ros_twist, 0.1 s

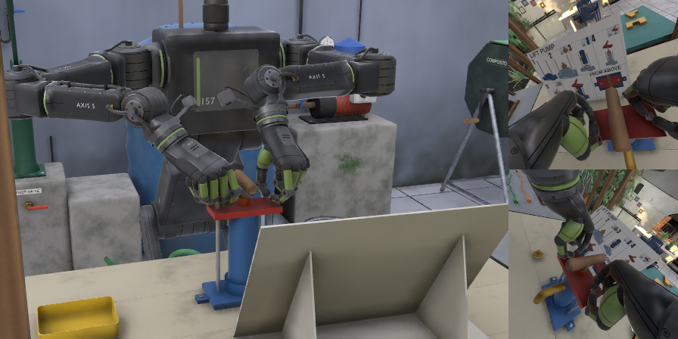R 530 -167 181, 1 19 -98, 81 58 12, 2, tips 17 34 106, 19 58 108, 6 44 65, -10 41 57, -21 41 52. L 534 -66 184, -2 -21 -98, -95 -29 8, 2, tips 18 -34 106, 19 -58 108, 7 -44 65, -9 -41 57, -21 -40 52. Base. Camera 1591 -519 612, -89 35 -30, 36 93 1

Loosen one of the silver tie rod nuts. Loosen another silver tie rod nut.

right_twist: {linear: {x: 0.004, y: 0.001, z: -0.001}, angular: {x: -0.02, y: -0.12, z: 0.48}}
right_gripper: {position: 0.000}
right_thumb: {thumb_x: 0.000, thumb_y: 0.000, thumb_z: 0.000}
right_index: {index_x: 0.000, index_y: 0.000, index_z: 0.000}
right_middle: {middle_x: 0.000, middle_y: 0.000, middle_z: 0.000}
right_ring: {ring_x: -0.004, ring_y: 0.009, ring_z: -0.011}
right_little: {little_x: 0.000, little_y: 0.000, little_z: 0.000}
left_twist: {linear: {x: -0.004, y: 0.001, z: 0.005}, angular: {x: 0.04, y: 0.44, z: 2.04}}
left_gripper: {position: 0.000}
left_thumb: {thumb_x: -0.001, thumb_y: -0.010, thumb_z: 0.000}
left_index: {index_x: 0.000, index_y: 0.000, index_z: 0.000}
left_middle: {middle_x: 0.000, middle_y: -0.005, middle_z: -0.011}
left_ring: {ring_x: -0.004, ring_y: -0.009, ring_z: -0.011}
left_little: {little_x: 0.000, little_y: 0.000, little_z: 0.000}
cmd_vel: {linear: {x: 0.000, y: 0.000}, angular: {z: 0.00}}
